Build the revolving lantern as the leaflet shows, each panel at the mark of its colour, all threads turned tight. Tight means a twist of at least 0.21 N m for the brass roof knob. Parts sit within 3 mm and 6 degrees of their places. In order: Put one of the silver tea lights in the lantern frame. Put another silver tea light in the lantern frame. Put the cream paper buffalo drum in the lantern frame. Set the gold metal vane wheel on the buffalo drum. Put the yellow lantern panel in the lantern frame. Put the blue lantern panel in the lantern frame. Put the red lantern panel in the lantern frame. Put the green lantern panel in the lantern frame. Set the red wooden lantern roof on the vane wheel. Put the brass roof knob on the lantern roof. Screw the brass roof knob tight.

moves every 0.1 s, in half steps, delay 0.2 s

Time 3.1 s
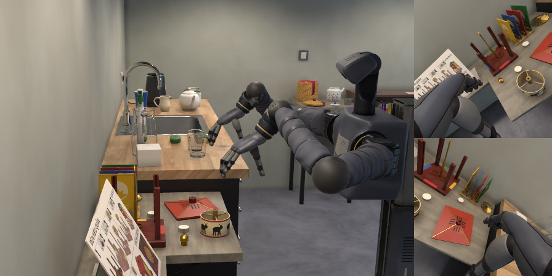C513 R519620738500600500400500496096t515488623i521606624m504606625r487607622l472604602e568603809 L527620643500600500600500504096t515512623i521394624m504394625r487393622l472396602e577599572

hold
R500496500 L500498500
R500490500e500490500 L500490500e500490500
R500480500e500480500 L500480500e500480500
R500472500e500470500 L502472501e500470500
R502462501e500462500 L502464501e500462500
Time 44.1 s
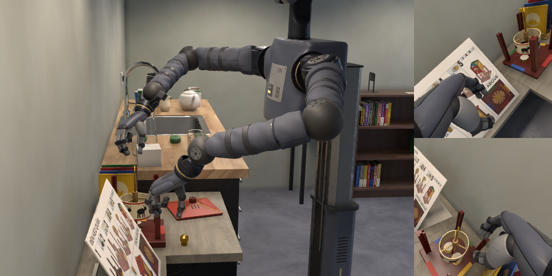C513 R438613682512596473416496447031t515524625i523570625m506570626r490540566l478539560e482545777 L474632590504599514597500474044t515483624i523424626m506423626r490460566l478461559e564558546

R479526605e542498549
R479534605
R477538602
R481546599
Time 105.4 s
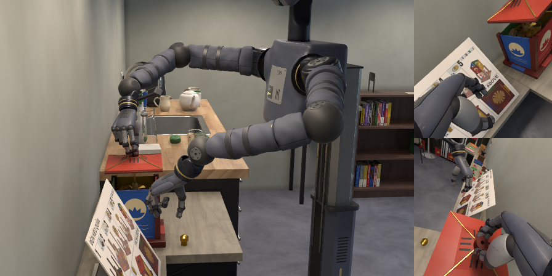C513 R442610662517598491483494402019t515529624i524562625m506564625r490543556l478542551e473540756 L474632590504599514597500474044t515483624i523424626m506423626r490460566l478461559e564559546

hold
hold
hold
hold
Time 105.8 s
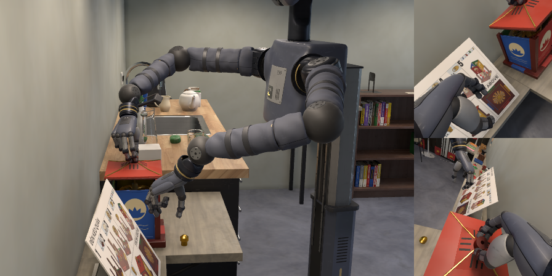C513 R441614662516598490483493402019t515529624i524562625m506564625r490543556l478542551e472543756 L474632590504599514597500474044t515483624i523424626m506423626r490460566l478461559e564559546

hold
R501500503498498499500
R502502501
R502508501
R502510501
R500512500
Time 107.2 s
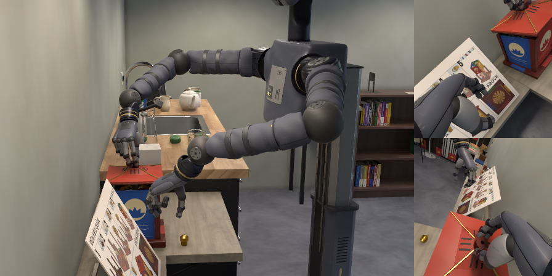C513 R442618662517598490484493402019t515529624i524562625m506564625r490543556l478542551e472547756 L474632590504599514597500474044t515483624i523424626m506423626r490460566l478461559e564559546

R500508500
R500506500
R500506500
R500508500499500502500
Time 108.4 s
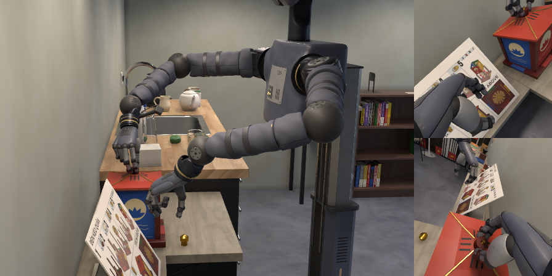C513 R442623662516598490484492402019t514529624i524562625m506564625r490543556l478542551e472550755 L474632590504599514597500474044t515483624i523424626m506423626r490460566l478461559e564559546

hold
Rt500506499i500498499m500497499
Rt500499500i500499500m500499500
Rt500499500i500502500m500502500
Rt500497500i500503500m500503500
Rt500497500i500504500m500504500
Rt500493500i500509500m500507500r500499502l500499501
Rt501495500r500498506l501497503
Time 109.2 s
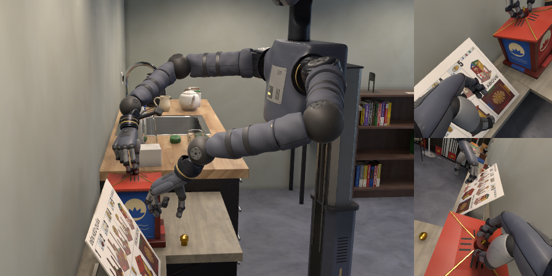C513 R442624662516598490484492402025t514526624i524565625m506567626r490543556l478542551e472551755 L474632590504599514597500474044t515483624i523424626m506423626r490460566l478461559e564559546

Rr500499505l500498505
Rr500499503l500499503
Rr500500502l500500502
R500490500r500500502l500500502e500490500
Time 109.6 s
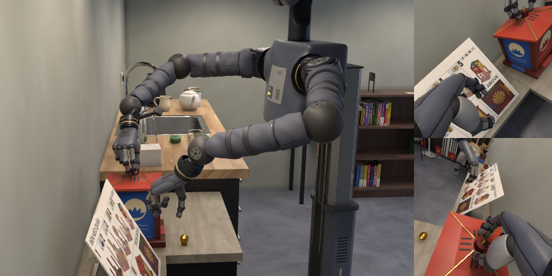C513 R442624662516598490484492402037t515521624i524573625m506573626r490541561l478539555e472551755 L474632590504599514597500474044t515483624i523424626m506423626r490460566l478461559e564559546

R500474500r500500502e498480499
R511468500499498502500t500498500i500502500m500502500r500500502e500474506
R530474498500492506500r500500502l501500502e500470511
R556486493502486513500i500502500r500500502e502468511
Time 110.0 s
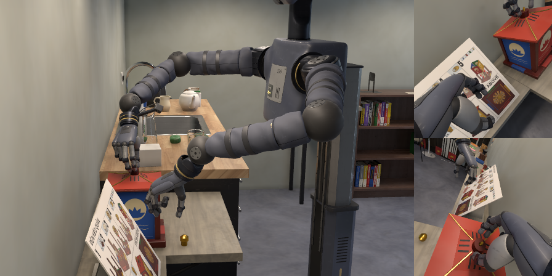C513 R442620662516598489484492402038t515520624i524573625m506573626r490541563l478539557e472548755 L474632590503599513597500474044t515483624i523424626m506423626r490460566l478461559e564559546

R580500485502480518500e501466503
R593514479502480518500r500500501l500500501
R595526473503482516500
R586530470502488511500
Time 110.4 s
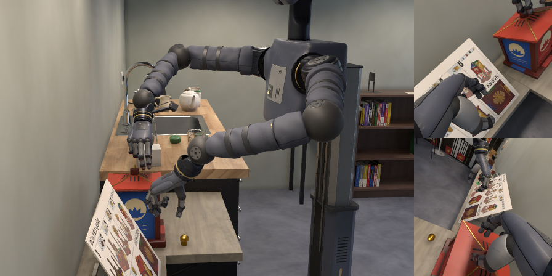C513 R455619660506599492496492400041t515519624i524575625m506575626r490541565l479539559e473542757 L474632590504599513597500474044t515483624i523424626m506423626r490460566l478461559e564559546

R572532471e492468442
R565534473500498500500e492502457
R563544472e492560486
R557558472e496602499 Le500500500
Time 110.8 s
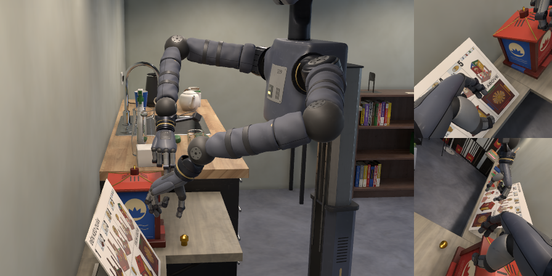C513 R472625654500600493504493400041t515519624i524575625m506575626r490541566l479539559e471533747 L474632590503599514597500474044t515483624i523424626m506423626r490460566l478461559e564559546

R537572481e501604496
R515584488e505586491
R502590494e509576488
R501596498e513576488
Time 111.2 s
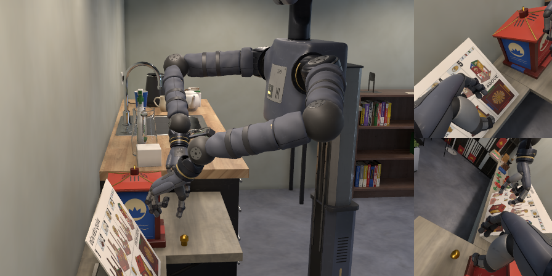C513 R482639649501600493504493400041t515519624i524575625m506575626r490541566l479539559e470550744 L474632591504599513597500474044t515483624i523424626m506423626r490460566l478461559e564559546

R501590503e514566486
R501578503e514554486
R499558502e512540491
R500538500e507526492
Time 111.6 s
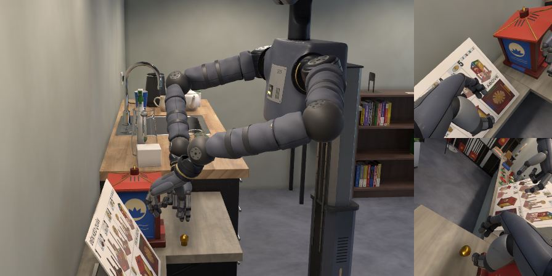C513 R482658648501600493504493400041t515519624i524575625m506575626r490541566l479539559e472565741 L474632590503599514597500474044t515483624i523424626m506423626r490460566l478461559e564559546

R498518499e503512497
Re502506501
hold
hold
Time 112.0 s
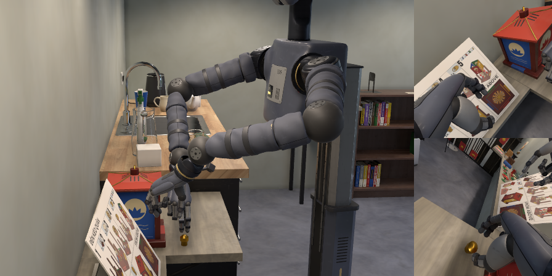C513 R482666648501600493504493400041t515519624i524575625m506575626r490541566l479539559e474571739 L474632590504599514597500474044t515483624i523424626m506423626r490460566l478461559e564559546

hold
R500514500
R500530500
R500532500
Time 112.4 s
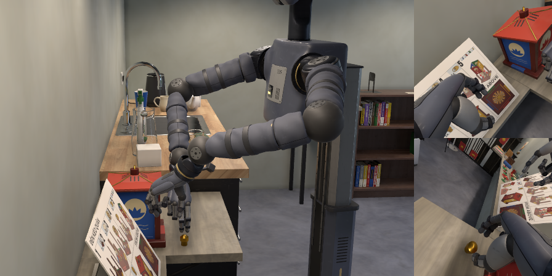C513 R482666648501600493504493400041t515519624i524575625m506575626r490541566l479539559e474571739 L474632590503599514597500474044t515483624i523424626m506423626r490460566l478461559e564559546

R502524501
R499522502
R499522502t500504500i500495500m500495500
R500518500t500512500i500488500m500487500
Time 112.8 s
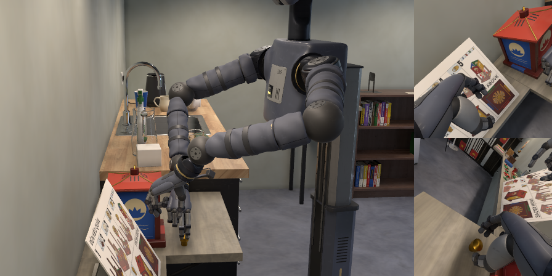C513 R482672648501600493504493400041t515519624i524575625m506575626r490541566l479539559e475575737 L474632590504599514597500474044t515483624i523424626m506423626r490460566l478461559e564559546

R501512498i500488500
R500506500t500503500i499498500m500498499
Rt501507498i499497499m500497498r500500499l500500499
Rt502515495i499494497m500493496r500500497l501500497
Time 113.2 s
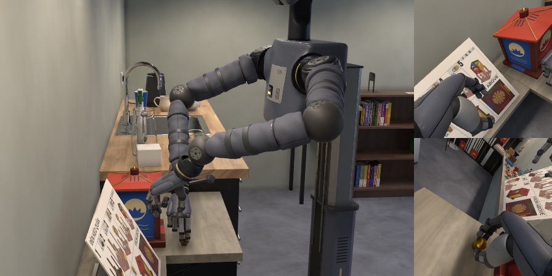C513 R482675648501600493504493400023t515527625i524565626m506565626r490541566l479539559e476577735 L474632590503599514597500474044t515483624i523424626m506423626r490460566l478461559e564559546

Rt502518494i499491497m500491496
Rt501516495r500500497l501501497
Rt501517495i499491498m500490497r500500497l501500498
Rl500500498
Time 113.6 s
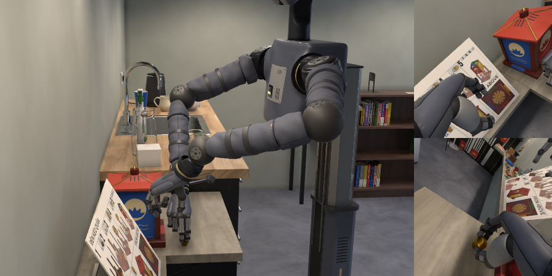C513 R482676648501600493504493400020t515530623i524565625m506565625r490541563l479539557e476577736 L474632590504599514597500474044t515483624i523424626m506423626r490460566l478461559e564559546

Rr499500497l500500498
R500496500
R500478500r500501497l500501498
R500456500
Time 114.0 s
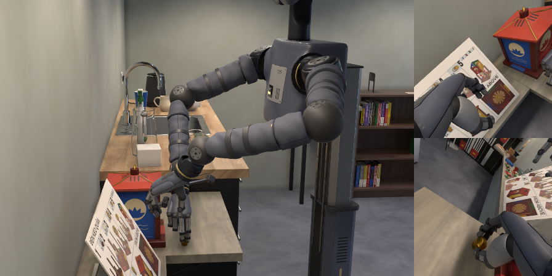C513 R482676648501600493504493400020t515529624i524564625m507565625r490541560l479540554e476577736 L474632590503599514597500474044t515483624i523424626m506423626r490460566l478461559e564559546

R500430500
R499412502r500501498l500501499e483444524
R500398500e481432523
R502402501e482426515
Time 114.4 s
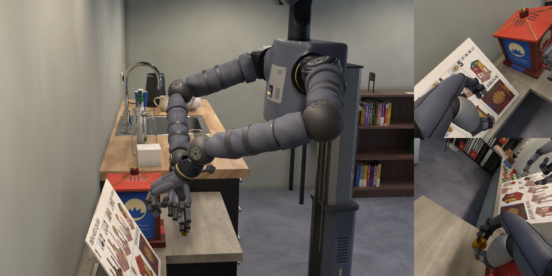C513 R482664648500600493504493400020t515529624i524564625m507565625r490541557l479540552e475573739 L474632590504599514597500474044t515483624i523424626m506423626r490460566l478461559e564559546

R500422500500494500500
R497444501500488500500
R496456501500486500500
R501458498501484498500e496370418 Le500500500
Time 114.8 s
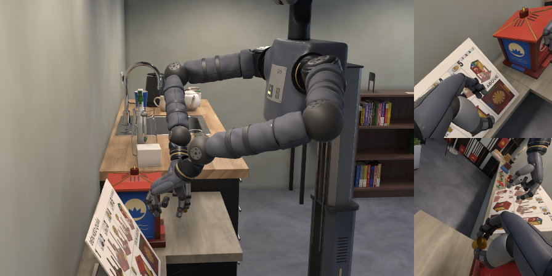C513 R482646649500600493507493400020t515529624i524564625m507565625r490542556l478541551e471557742 L474632590504599514597500474044t515483624i523424626m506423626r490460566l478461559e564559546

R494462500500486500500e509358393
R485470501499492502500e514404433
R492480504502494501500e509460476
R493484506503494499500e505478493
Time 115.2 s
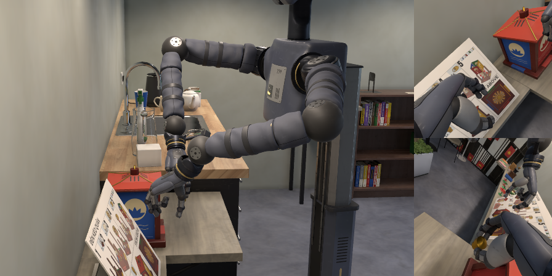C513 R480637649501600492517492402020t515529624i524564625m507565625r490542556l478541551e470533728 L474632590504599514597500474044t515483624i523424626m506423626r490460566l478461559e564559546

R491482507501494498500
R492482505500494500500
R493482502500494500500e505482498
R494482500500492500500e504486501
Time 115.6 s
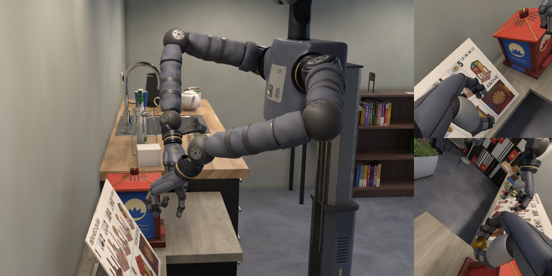C513 R479634650502600493521493403020t515529624i524564625m507565625r490542556l478541551e472526725 L473632591504599513597500474044t515483624i523424626m506423626r490460566l478461559e564559546

R493482502500492500500e504486501
R492482505500494500500e504486501
R489480507500492500500e503488503
R469462510500482500500e505480510
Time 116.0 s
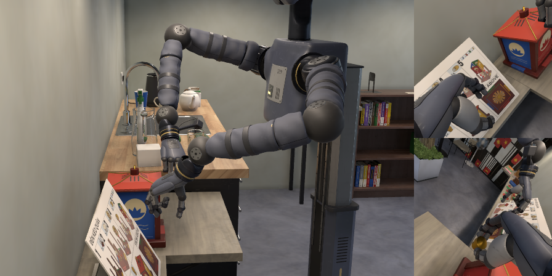C513 R477630650502600493527493404020t515529624i524564625m507565625r490542556l478541551e473522724 L474632590504599514597500474044t515483624i523424626m506423626r490460566l478461559e564559546

R448440515500472500500e507472515
R432434522500466500500e505480521
R422442527500464500500e497504525
R414454530500466500500e489530524
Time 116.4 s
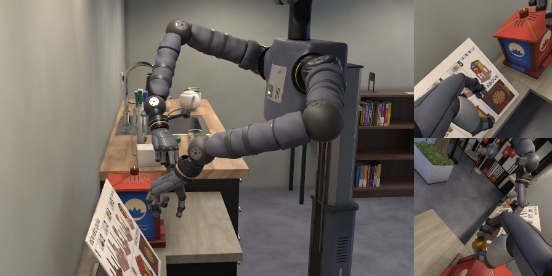C513 R469620652503600493541493409020t515529624i524564625m507565625r490542556l478541551e474518727 L474632590503599514597500474044t515483624i523424626m506423626r490460566l478461559e564559546

R412464530502466501500e484552515
R417476529502468501500e483562505
R427490524500472500500e485566488
R449502518500480500500e491554484
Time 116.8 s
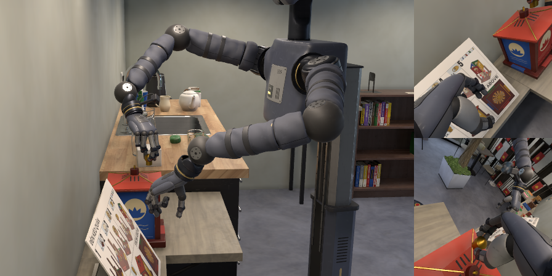C513 R451611659504600495563494423020t515529624i524564625m507565625r490542556l478541551e472523731 L474632590503599513597500474044t515483624i523424626m506423626r490460566l478461559e564559546

R471512509502486501500e495544483
R488508504e498522489
R497504501500498500500
hold
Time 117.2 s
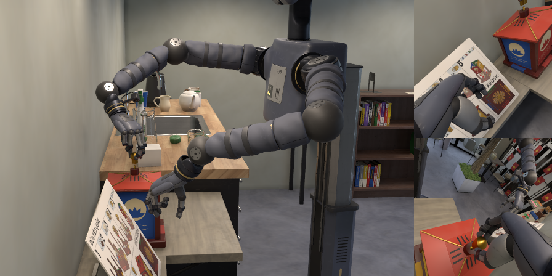C513 R441612662504600496573494432020t515529624i524564625m507565625r490542556l478541551e470535729 L474632590504599514597500474044t515483624i523424626m506423626r490460566l478461559e564559546

hold
R502498501
hold
hold
R500500500
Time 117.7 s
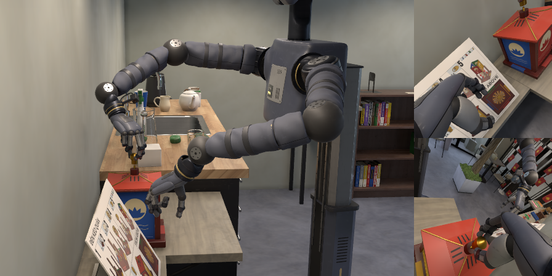C513 R441612662504600495573494432020t515529624i524564625m507565625r490542556l478541551e470536728 L474632590504599514597500474044t515483624i523424626m506423626r490460566l478461559e564559546

R502502501498500499500
R502504501e498514510
R499508502
R499512502
R500512500t500517495m499492497r499501500l500501499
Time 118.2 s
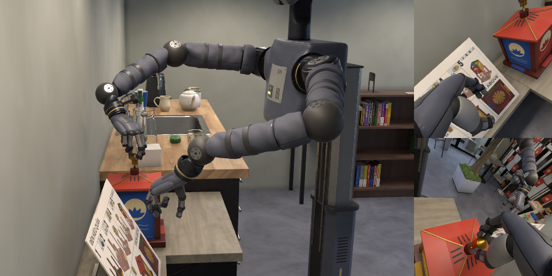C513 R442613662505600495573493432020t515529624i524564625m507565625r490542556l478541551e470537729 L474632590503599514597500474044t515483624i523424626m506423626r490460566l478461559e564559546

R503510499
R503508499
hold
R500500500
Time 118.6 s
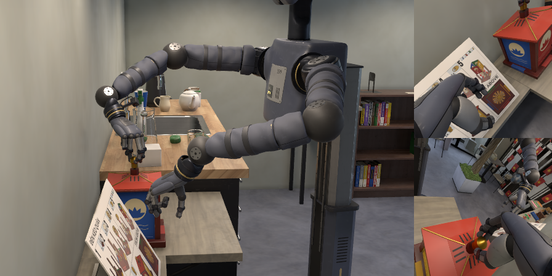C513 R441615662505600495573493432020t514529624i524564625m506565625r490543556l478542551e470539729 L474632590504599514597500474044t515483624i523424626m506423626r490460566l478461559e564559546

hold
hold
R500500500499526502500
R502500501499554502500
R502500501500582500500e506472587
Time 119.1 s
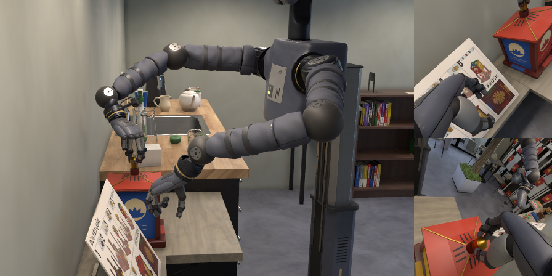C513 R441615662505600495573493432020t514529624i524564625m506565625r490543556l478542551e470539729 L474632590504599514597500474044t515483624i523424626m506423626r490460566l478461559e564559546

R502500501498596499500t502513496i499494498m500494498
R502500501497588501500t501504499i500498499m500498499
R500500500498570499500t501499500i500501500m500501500
R500500500500540500500t501497500i500502500m500501500
